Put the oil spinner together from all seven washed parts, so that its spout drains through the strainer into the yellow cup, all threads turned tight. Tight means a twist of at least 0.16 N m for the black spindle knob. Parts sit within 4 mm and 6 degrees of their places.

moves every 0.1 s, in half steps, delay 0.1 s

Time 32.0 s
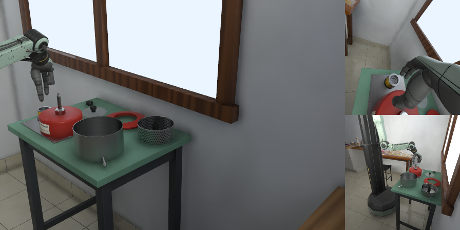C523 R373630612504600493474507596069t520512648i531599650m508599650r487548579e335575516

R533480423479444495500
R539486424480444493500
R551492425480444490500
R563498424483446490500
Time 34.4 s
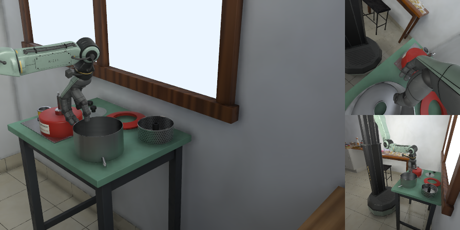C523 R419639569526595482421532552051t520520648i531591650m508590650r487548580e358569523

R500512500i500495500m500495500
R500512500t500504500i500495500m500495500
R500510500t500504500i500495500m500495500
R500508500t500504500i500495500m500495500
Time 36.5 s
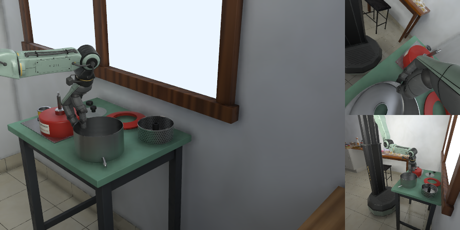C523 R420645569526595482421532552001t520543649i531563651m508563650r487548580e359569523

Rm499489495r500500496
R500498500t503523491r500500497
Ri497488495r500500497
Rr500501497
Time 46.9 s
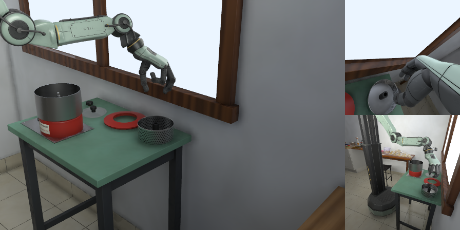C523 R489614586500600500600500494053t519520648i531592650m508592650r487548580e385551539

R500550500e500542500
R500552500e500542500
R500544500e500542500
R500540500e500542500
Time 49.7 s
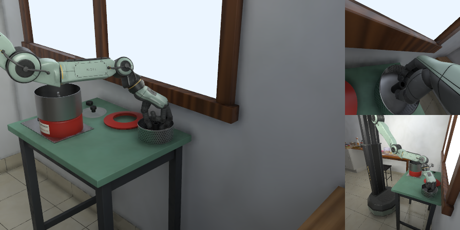C523 R489651586500600500600500494027t520531648i531575650m508578650r487548580e385580539

Rt500504500i500494500m500496500
Rt500504500i500499499m500496500
Rt500499500m500496500
Rm500496500
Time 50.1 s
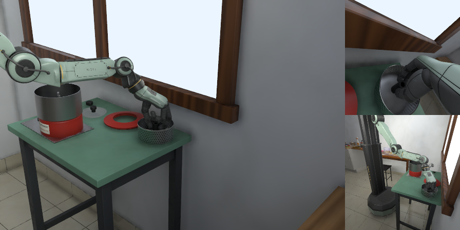C523 R489651586500600501600500494020t520534649i531572650m508574650r487548580e385580539

Rt500504499i499497499m500499499
Rt501513497i499494499m500497498r500501497
Rt501512497r500500496
Rt501512498i499494499m500496499
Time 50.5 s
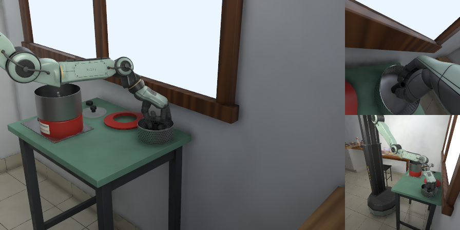C523 R489651586500600500600500494018t520535648i531571650m508573649r487549578e385580539

Rt501513497i499493498m500495498r500500497
Rt501514497m500494498r500500497
Rt501516496i498492497m500493497r500500497
R500498500r500501497
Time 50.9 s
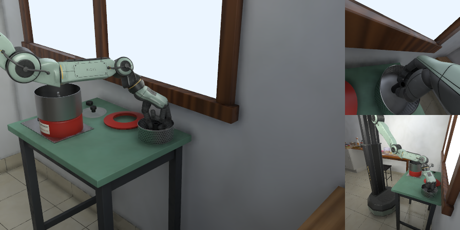C523 R489651586500600501600500494017t520536649i531570650m508573650r487549574e385580539

R497480500i498491497m500492497r500501497
R494458502500498500500t501516495r500501497
R479442505500496500500t502518495i498490497m499491497r500501497
R460434507500494500500t502520494m499491496r500501497
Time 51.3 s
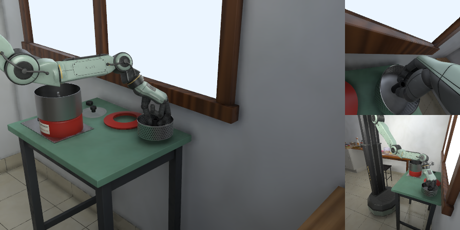C523 R488645587500600501600500495016t520536649i531570650m508573650r487550570e384581539

R446430510500492500500i498489497m499490496r500501498
R433432514498490501500i498489496r500501498
R425432516498488501500r500501499
R417428516498484501500t502520494
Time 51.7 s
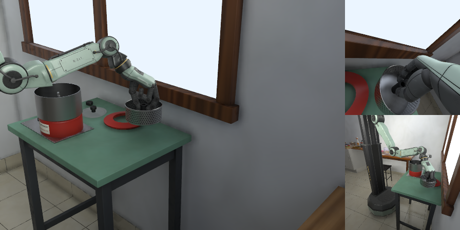C523 R475630589501600500600499502016t520536649i531570650m508572650r486551567e375588536

R409424518500482503500
R404424518500482503500
R401428521500482503500
R397438522500480503500
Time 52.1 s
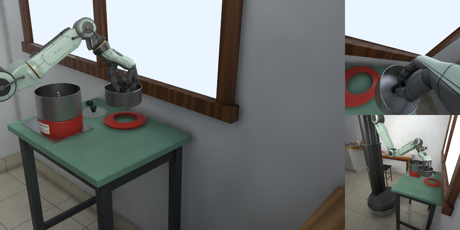C523 R455614592501600501599499514016t520536649i531570650m508572650r487551567e365594534

R392446522500480503500
R388460523500480503500
R385470523500480503500
R381484523500480503500
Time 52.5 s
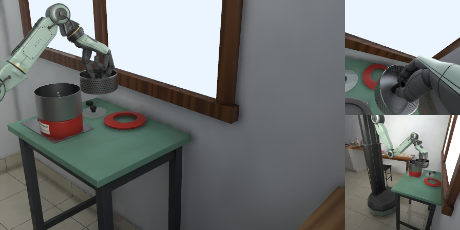C523 R431604596501600501596499529016t520536649i531570650m508572650r487551567e356597533

R381496524500482503500
R388504523500486503500
R395506520500488503500
R411512518498490501500
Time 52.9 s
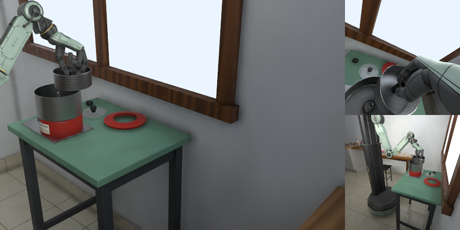C523 R406603600501600501592499540016t520536649i531570650m508572650r487551567e344601529

R429516515500492503500
R456524510500494503500
R478528504
R493520500
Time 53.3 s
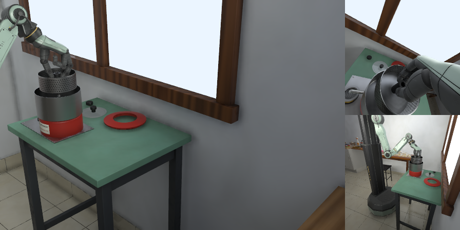C523 R392607602500600500589500545016t520536649i531570650m508572650r487551567e337603525

R498506501
hold
R498498501500498500500
hold
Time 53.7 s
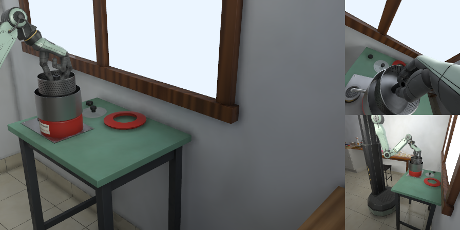C523 R392609602500600500589500545016t520536649i531570650m508572650r487551567e336604523

hold
R502500499
R502502499502496499500
R500504500502494499500
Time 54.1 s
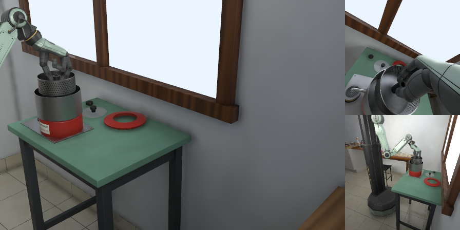C523 R392609602500600500589500546016t520536649i531570650m508572650r487551567e336604523

R500506500502496499500
R500508500
R500510500
R500510500
